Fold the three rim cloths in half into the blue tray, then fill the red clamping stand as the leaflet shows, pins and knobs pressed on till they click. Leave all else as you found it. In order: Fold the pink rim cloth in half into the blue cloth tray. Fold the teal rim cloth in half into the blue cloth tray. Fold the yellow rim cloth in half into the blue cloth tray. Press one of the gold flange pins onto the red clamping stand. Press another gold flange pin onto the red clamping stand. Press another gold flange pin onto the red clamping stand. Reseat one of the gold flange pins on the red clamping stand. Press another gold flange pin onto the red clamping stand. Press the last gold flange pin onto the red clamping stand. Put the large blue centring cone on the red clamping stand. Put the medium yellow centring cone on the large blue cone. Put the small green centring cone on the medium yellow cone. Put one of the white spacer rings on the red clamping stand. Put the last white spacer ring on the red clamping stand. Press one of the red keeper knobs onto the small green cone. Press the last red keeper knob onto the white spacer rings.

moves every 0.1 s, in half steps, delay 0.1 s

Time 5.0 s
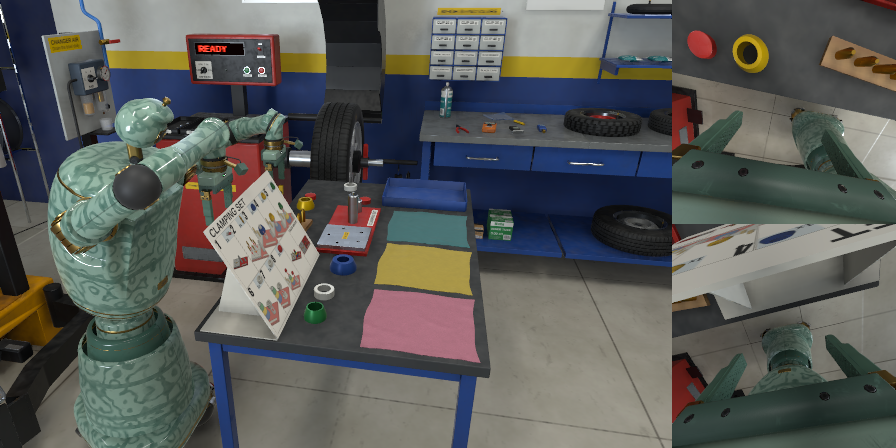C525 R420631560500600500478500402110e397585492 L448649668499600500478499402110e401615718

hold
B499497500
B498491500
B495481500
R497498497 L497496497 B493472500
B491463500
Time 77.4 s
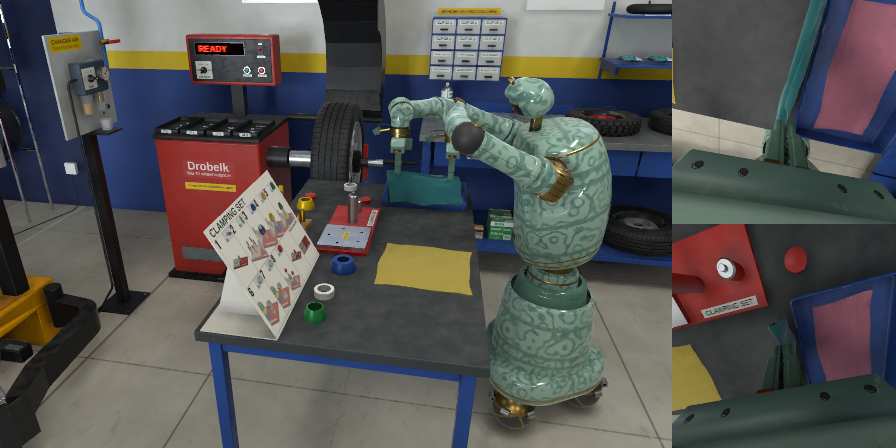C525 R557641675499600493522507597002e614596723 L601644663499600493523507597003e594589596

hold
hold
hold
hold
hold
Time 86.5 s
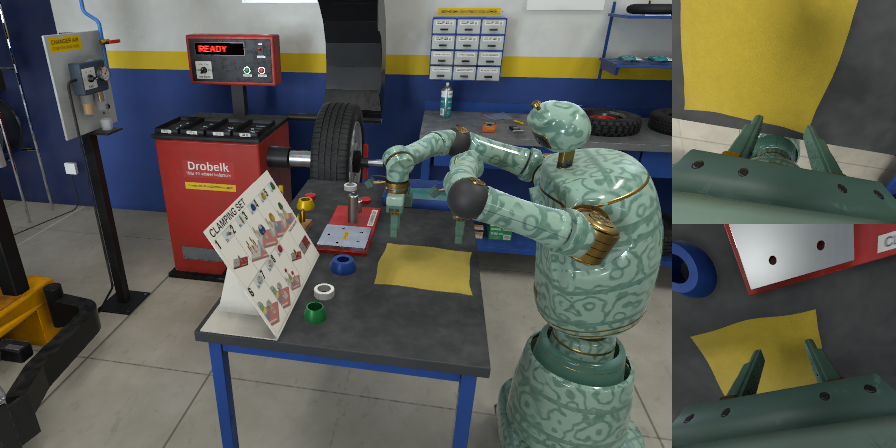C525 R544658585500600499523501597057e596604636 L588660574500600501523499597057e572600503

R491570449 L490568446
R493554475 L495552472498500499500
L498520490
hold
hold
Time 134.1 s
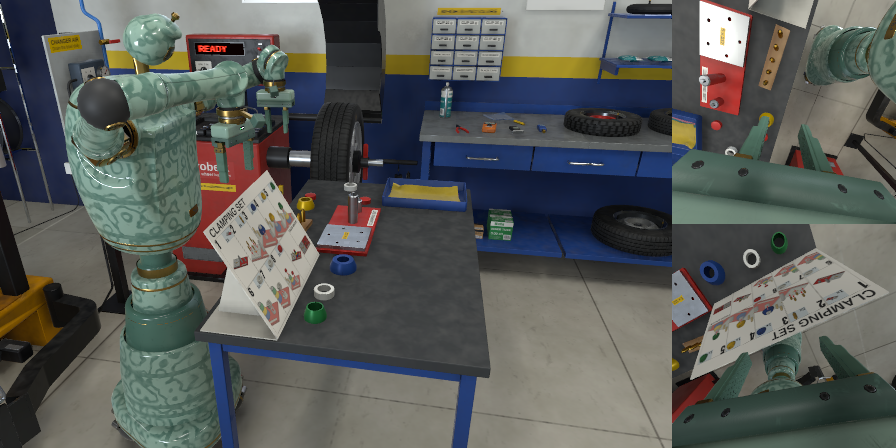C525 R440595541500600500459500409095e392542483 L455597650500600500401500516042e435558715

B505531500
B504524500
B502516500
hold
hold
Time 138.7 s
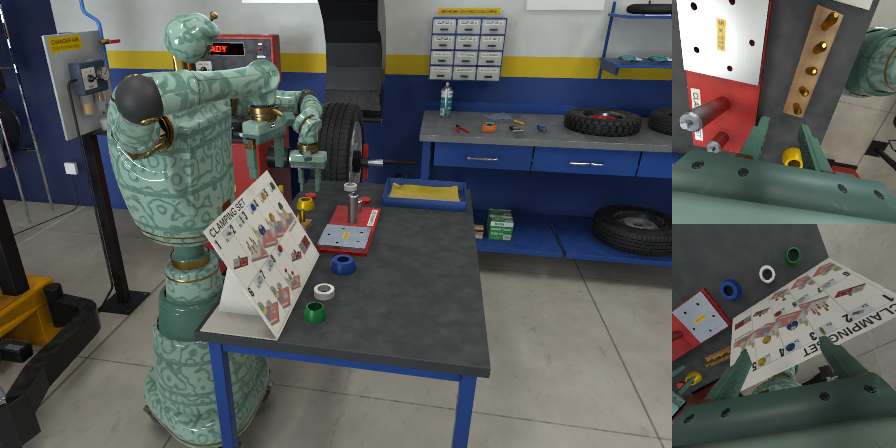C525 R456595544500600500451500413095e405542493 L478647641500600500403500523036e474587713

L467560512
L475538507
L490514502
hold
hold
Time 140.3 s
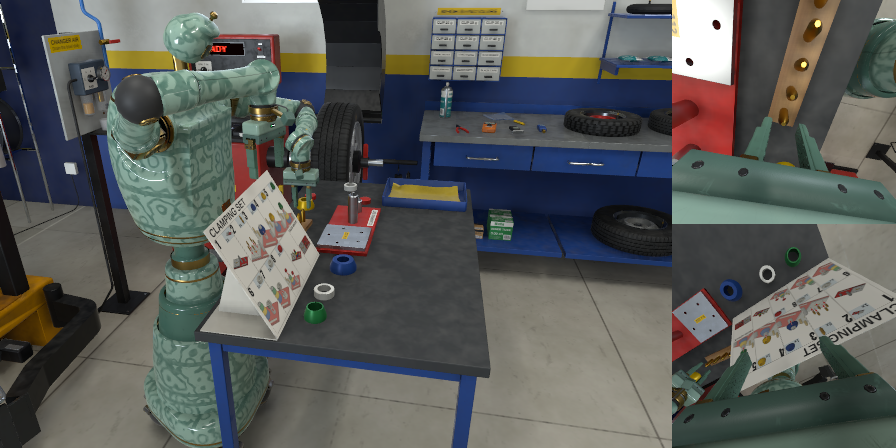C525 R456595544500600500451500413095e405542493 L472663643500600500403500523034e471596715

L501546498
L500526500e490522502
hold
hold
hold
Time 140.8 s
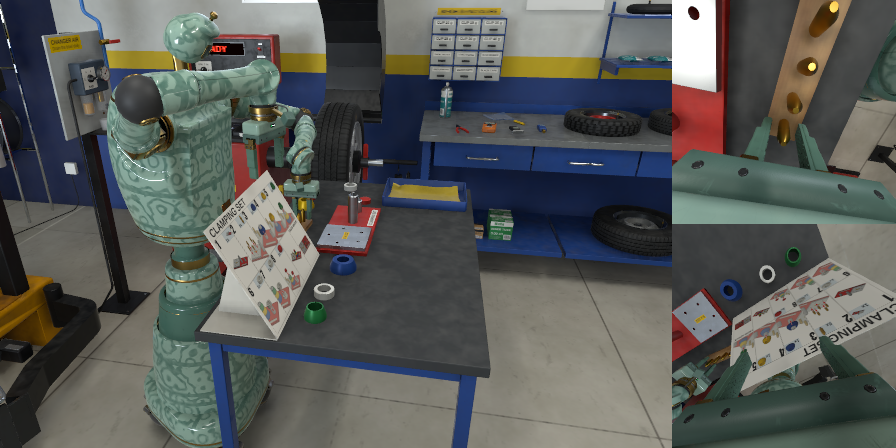C525 R456595544500600500451500413095e405542493 L472671643500600500403500523034e469602713

L499500502500500500466
hold
hold
L498498499
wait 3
L500492500
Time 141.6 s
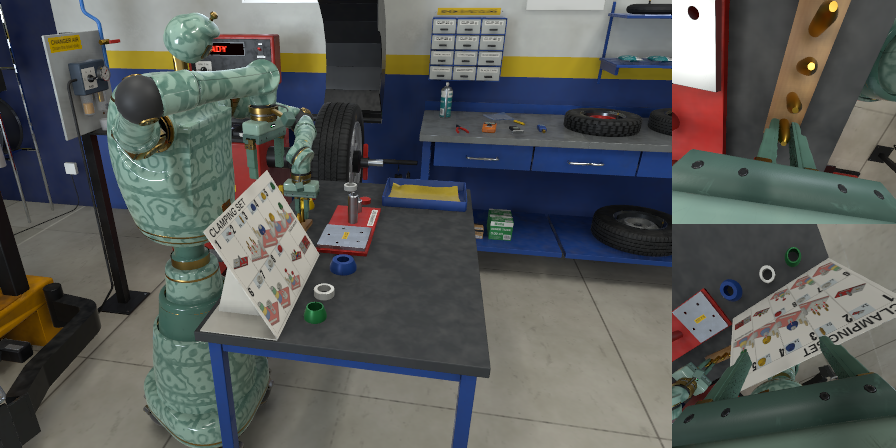C525 R456595544500600500451500413095e405542493 L472671643500600500403500523015e469602713

L500484500
L500480500
L500478500
L499470502
L499462502
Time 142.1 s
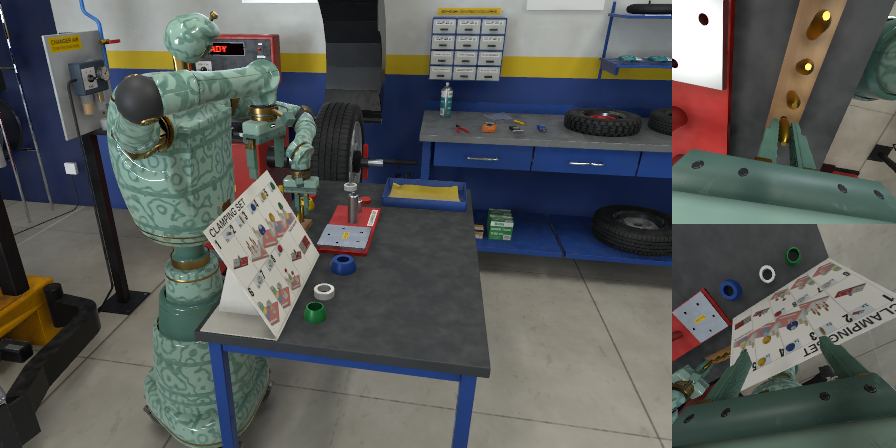C525 R456595544500600500451500413095e405542493 L472666643500600500403500523015e470600714

L500470500
hold
L498498499
hold
L503498497
L526492485
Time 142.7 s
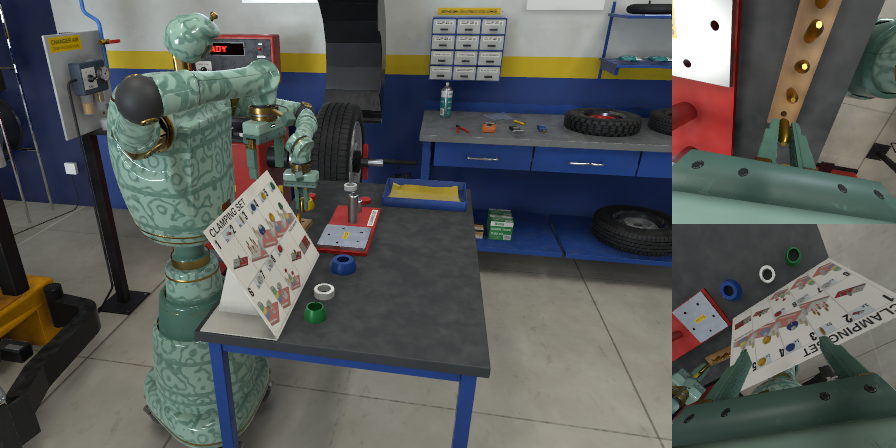C525 R457595544500600500451500413095e405542493 L472662643500600500403500523015e471597714

L550486469
L568488457
L575494456
L580498455
L580498455
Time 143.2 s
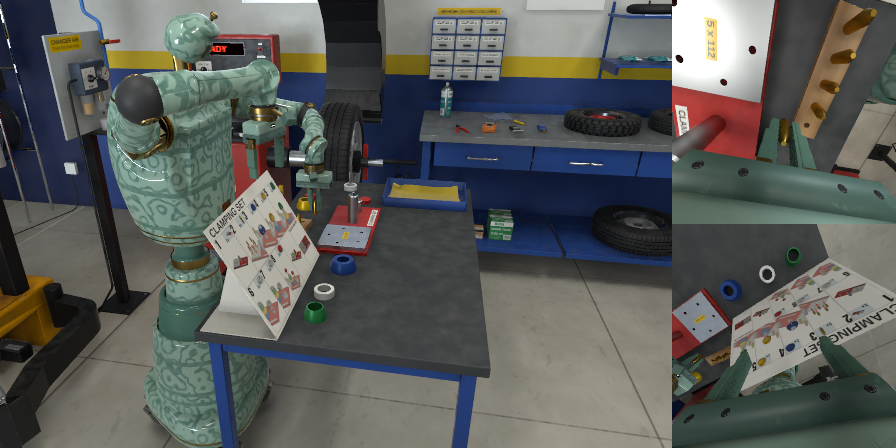C525 R457595544500600500451500413095e405542493 L485660635499600501403499523015e475596706

L578500455
L578500455
L580500455
L580500455
L578498455
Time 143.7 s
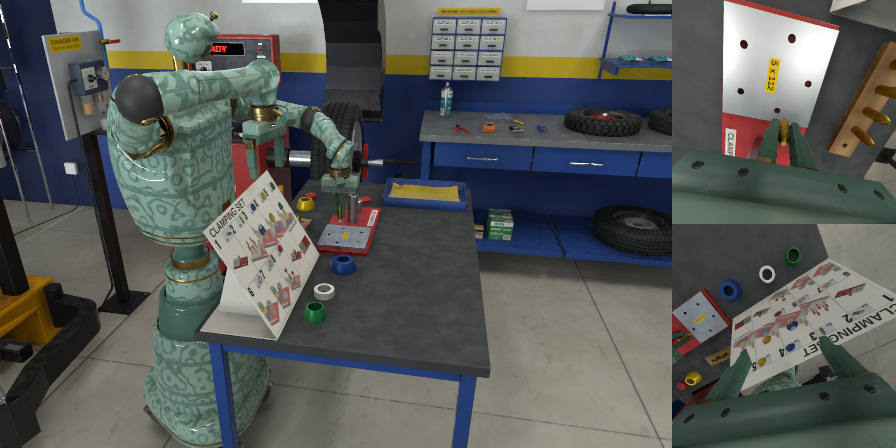C525 R457595544500600500451500413095e405542493 L505661623499600501403499523015e480597690

L572498459
L546500474
L519500491
hold
hold
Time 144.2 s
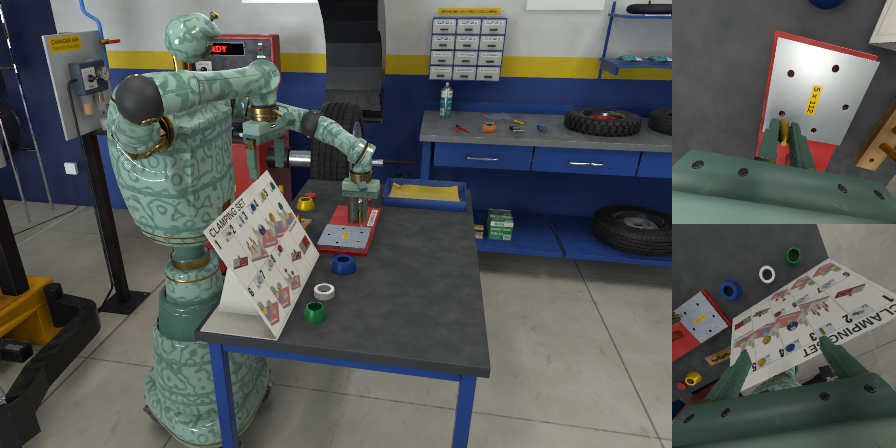C525 R457595544500600500451500413095e405542493 L520661615500600500403500523015e482597676

L501506498
L504514495
L504518495
L503516497
L502508496
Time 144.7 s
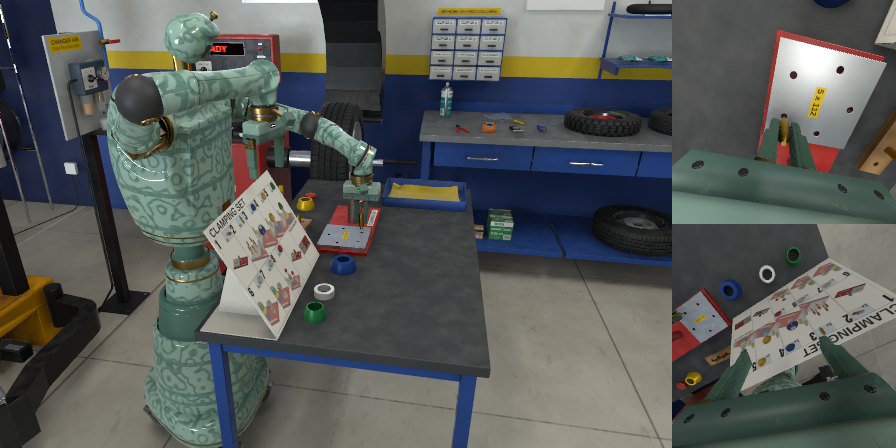C525 R457595544500600500451500413095e405542493 L520663614500600500403500523015e481598674

L501502498
hold
hold
L497500501
L496502500
hold
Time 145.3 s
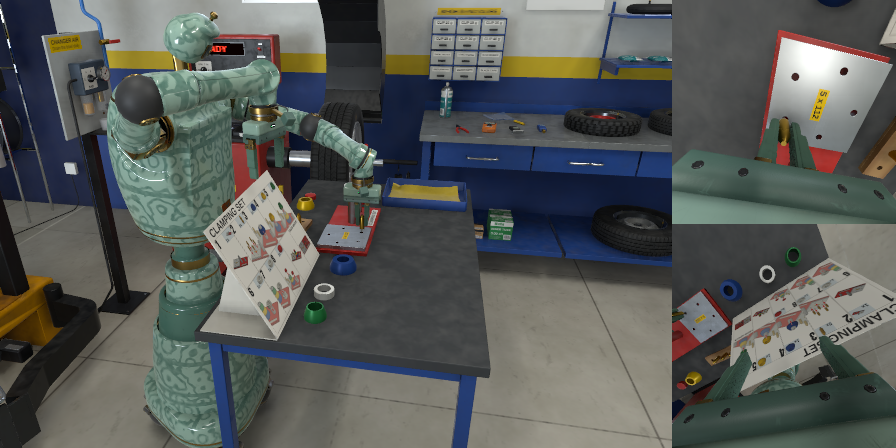C525 R457595544500600500451500413095e405542493 L521665614500600500403500523015e481599674

hold
L499500502
hold
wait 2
L498500499
L497502501
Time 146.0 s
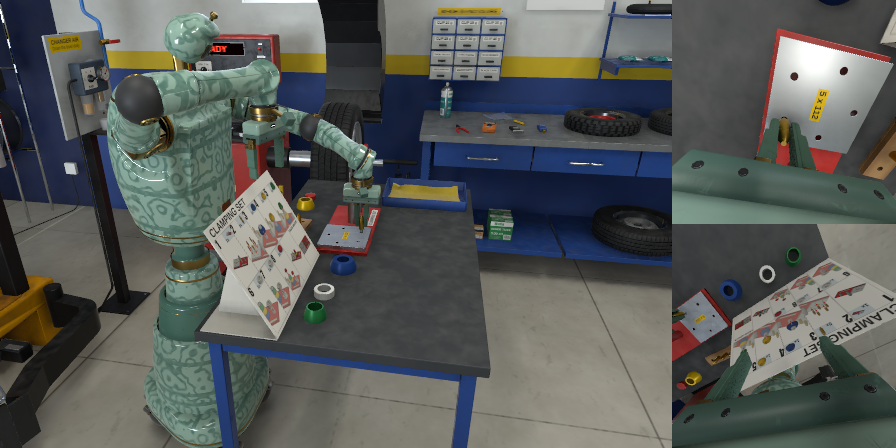C525 R457595544500600500451500413095e405542493 L520665614500600500403500523015e481599674

L497506501
L499508502
L498508499
L498510499
hold
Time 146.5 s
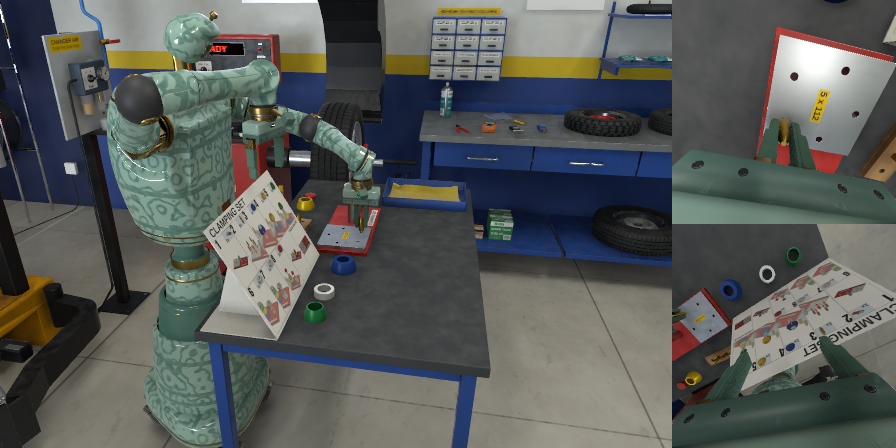C525 R456595544500600500451500413095e405542493 L520667614501600500403501523015e481600674

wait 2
L497508501
L497512501
hold
L498510499499500502500
hold
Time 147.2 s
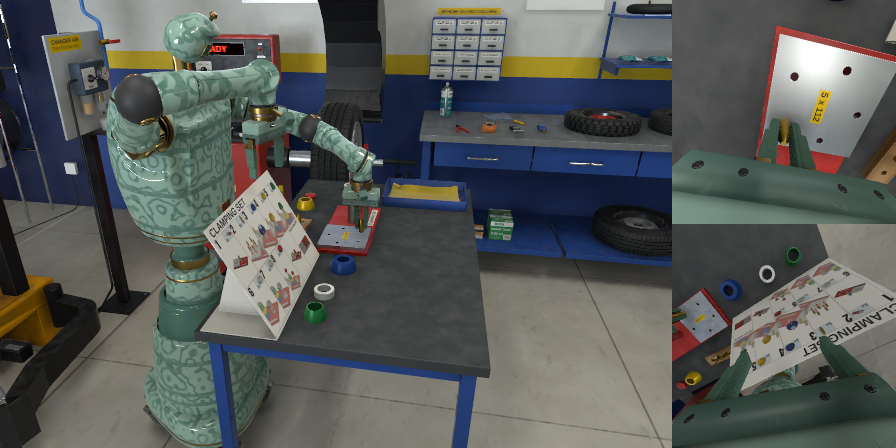C525 R456595544500600500451500413095e405542493 L520667614501600500403501523015e480601674

hold
L498512499
L498516499
hold
hold
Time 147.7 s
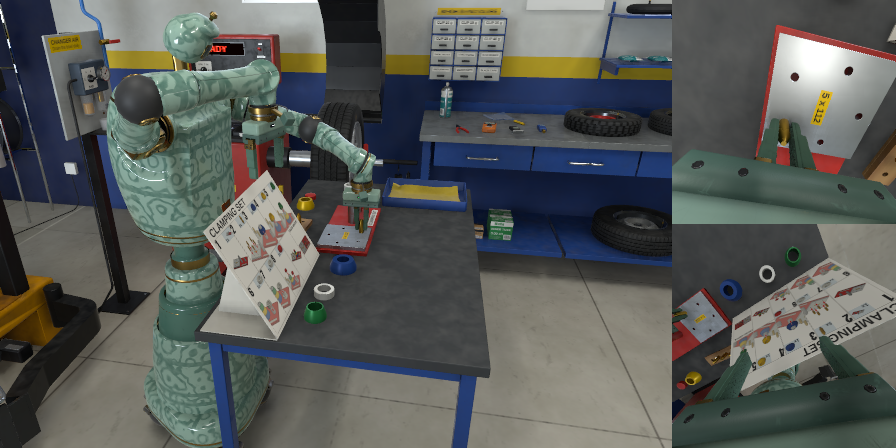C525 R456595544500600500451500413095e405542493 L520668614500600500403500523015e480601673

L497512501
L498516499
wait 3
L497510501
L497504501
L497498501
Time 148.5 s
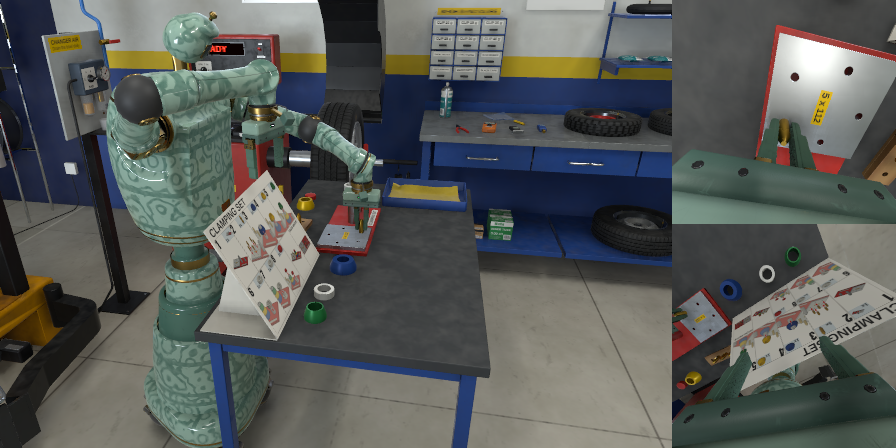C525 R456595544500600500451500413095e405542493 L520668614500600500403500523015e480601673

L498494499
L498492499
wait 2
L498496499500500500519
L498494499
L497478501
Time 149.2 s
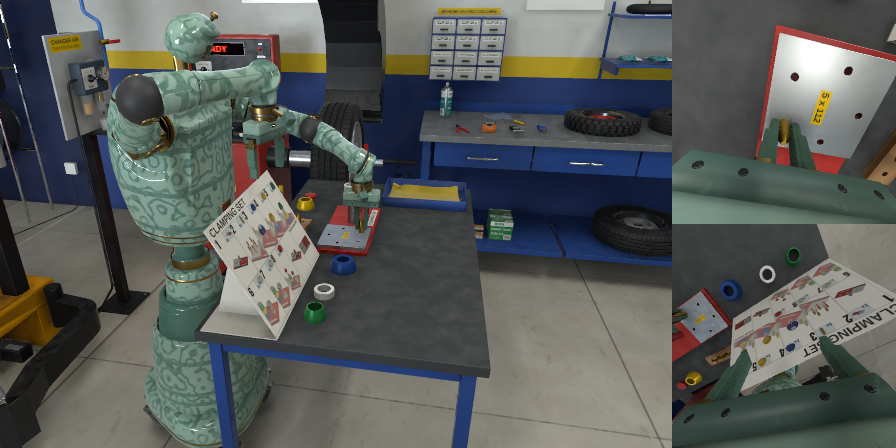C525 R457595544500600500451500413095e405542493 L520668614500600500403500523015e480601673

L497456501
L497442501
L497448501
L500470500
hold
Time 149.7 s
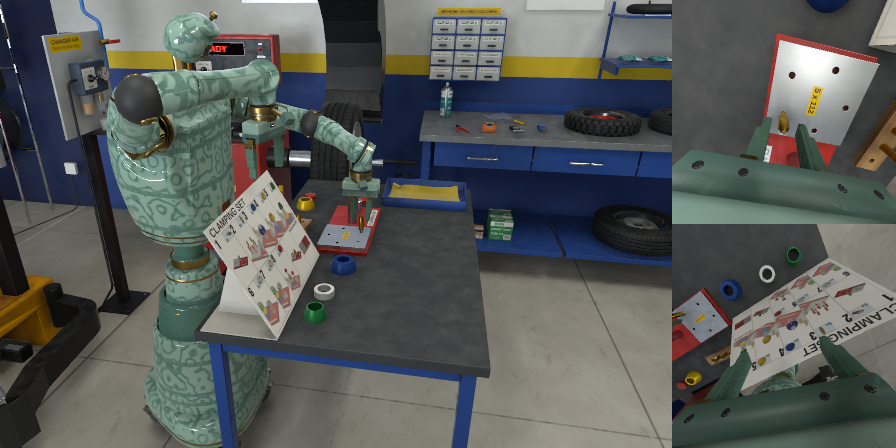C525 R456594544500600500451500413095e405542493 L520659614501600500403501523034e482596675

hold
L499498502
hold
hold
hold
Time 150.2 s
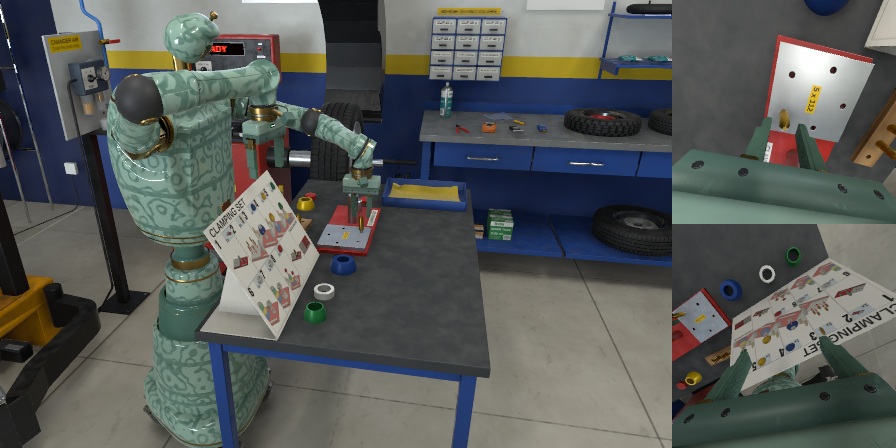C525 R456595544500600500451500413095e405542493 L520657614500600500403500523034e482596675

L467500512
L431500525
L414498533
L414498533
L413500531
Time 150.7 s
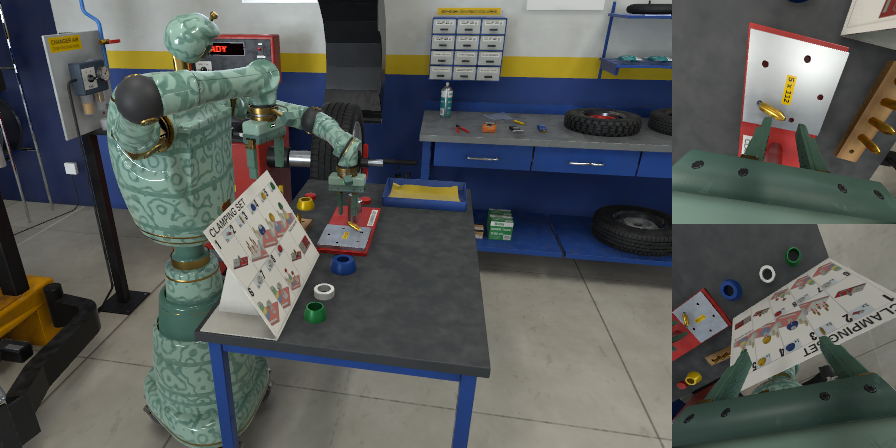C525 R456595544500600500451500413095e405542493 L507657619501600500403501523034e481596685

L413500531
L413500533
L413500533
L413500533
L415500532
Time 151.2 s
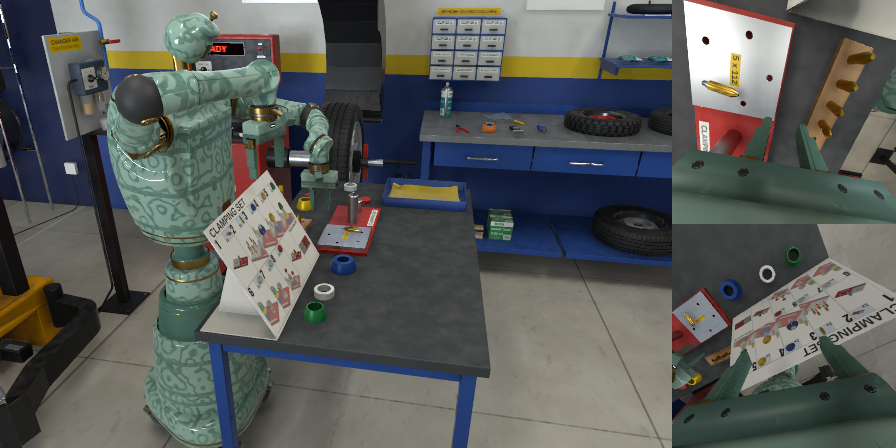C525 R456595544500600500451500413095e405542493 L485657627501600500403501523034e479595698

L416508530
L424518527
L452514517
hold
L496500500
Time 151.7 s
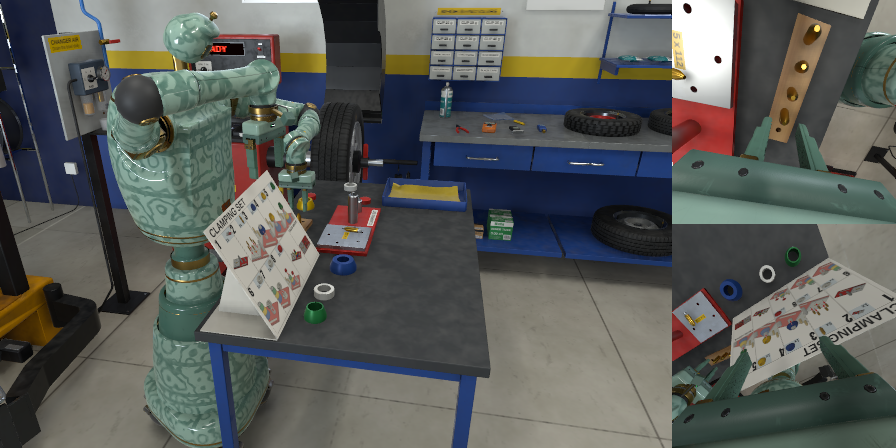C525 R456595544500600500451500413095e405542493 L469659633500600500403500523034e476597705

hold
hold
hold
L500528500
L502554501
L499558502
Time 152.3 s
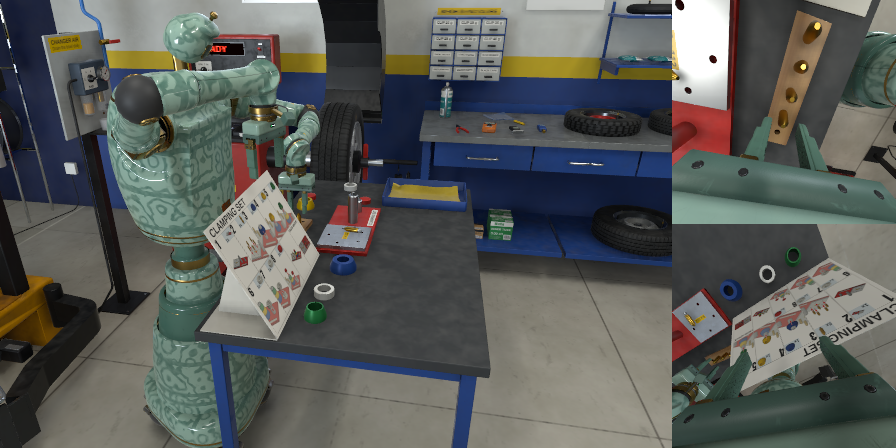C525 R456595544500600500451500413095e405542493 L469665633500600500403500523034e475600704

L500542500
L500522500
hold
hold
L500500500500500500466
hold
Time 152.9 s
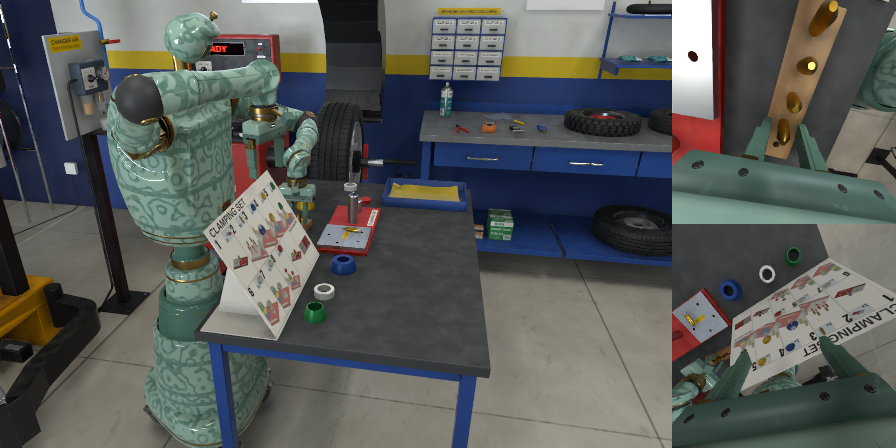C525 R456595544500600500451500413095e405542493 L469671633500600500403500523034e473604704

hold
hold
hold
hold
L497484501
L497468501
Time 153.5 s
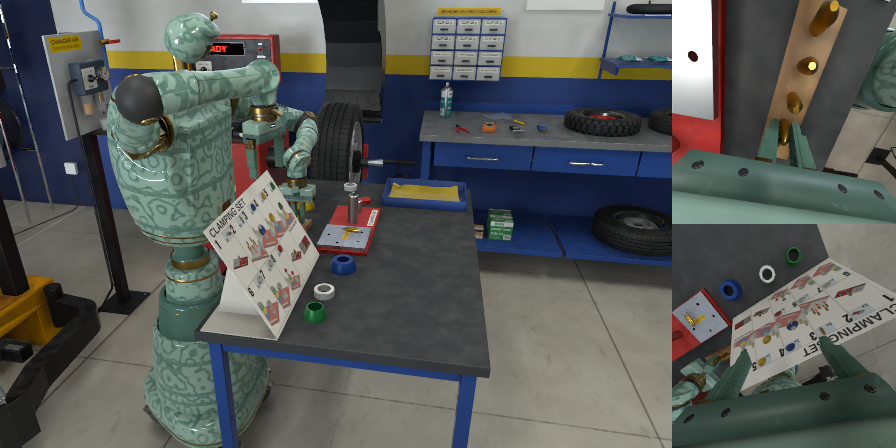C525 R456595544500600500451500413095e405542493 L469671633500600500403500523015e473604704

L500452500
L506448496
L531464478
L557486457500500500500
L573500444
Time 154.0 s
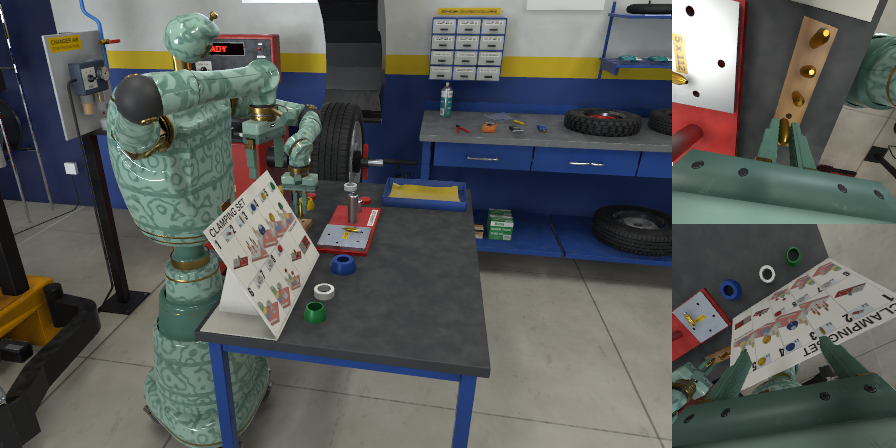C525 R456595544500600500451500413095e405542493 L473661630500600500403500523015e476597703

L576502443
L576500443e511510442
L576500443
L575502445
L576502443
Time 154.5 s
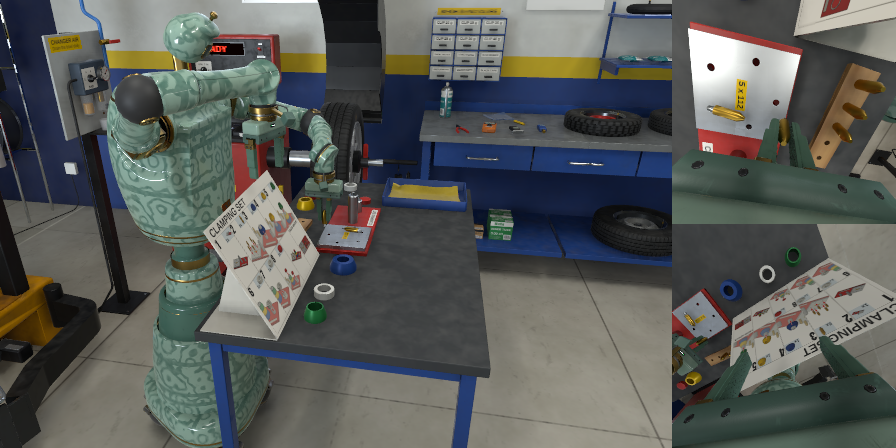C525 R456595544500600500451500413095e405542493 L493661616499600501403499523015e480598688

L578500444
L576500443
L576500443
L572502448
L546512467
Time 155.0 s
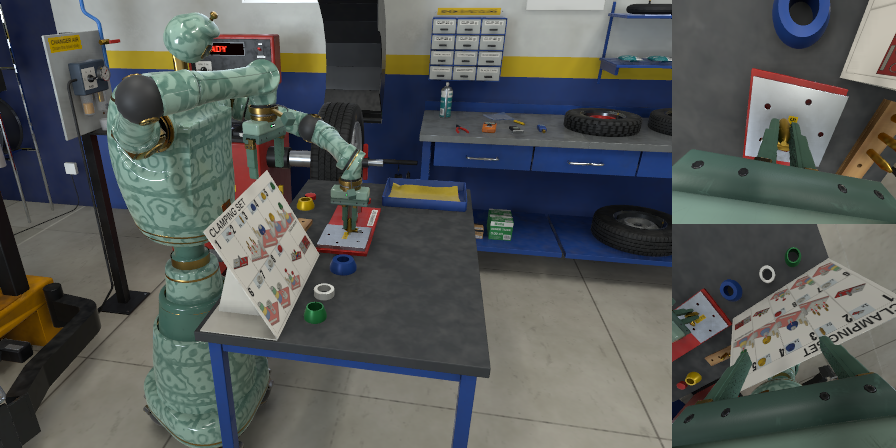C525 R457595544500600500451500413095e405542493 L512662601499600500403499523015e481598667

L518520488
L503516499
L499506502
hold
hold
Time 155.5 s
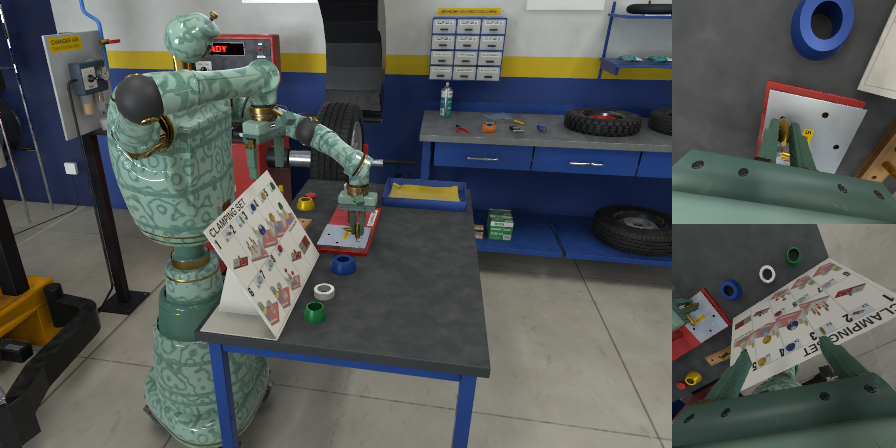C525 R457595544500600500451500413095e405542493 L516665598500600500403500523015e479599659

hold
hold
L502502501
L502506501
L502506501
L500506500
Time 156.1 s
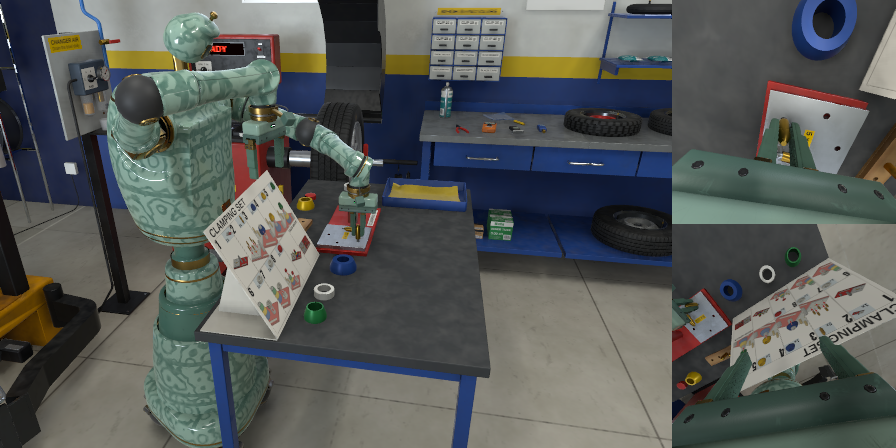C525 R457595544500600500451500413095e405542493 L517666598500600500403500523015e479600659

L500506500
L500508500
L500510500
L500514500
L500516500
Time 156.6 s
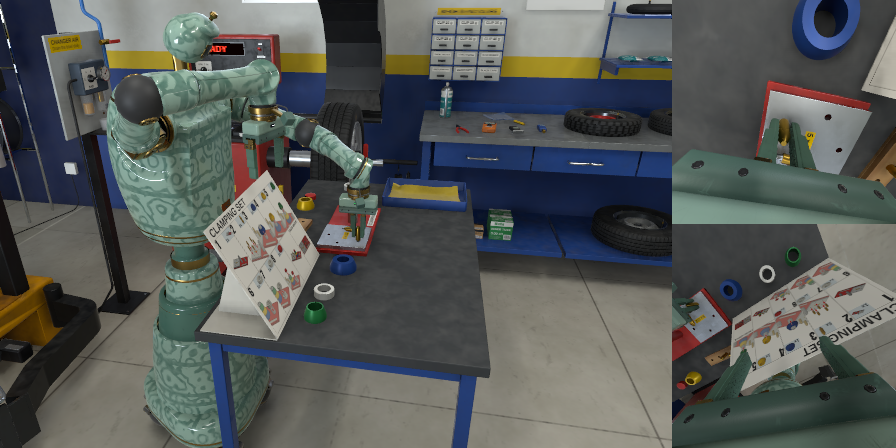C525 R456595544500600500451500413095e405542493 L517667598500600500403500523015e479600658

L500518500
L500522500
L500518500
hold
L500520500
